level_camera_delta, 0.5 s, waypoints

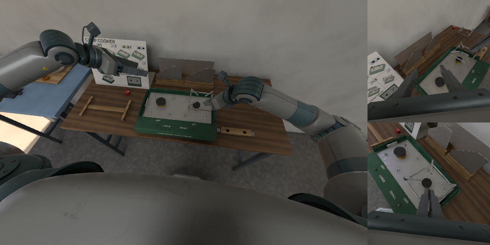R 120 509 408, -34 82 46, 80 0 60, 5. L -197 367 486, 57 64 52, 67 0 -74, 69. Base. Head 8 60. Camera 691, 0 87 50, 100 0 0

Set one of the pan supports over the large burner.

R286501534500497500495 L500500500500500500500 B500500500
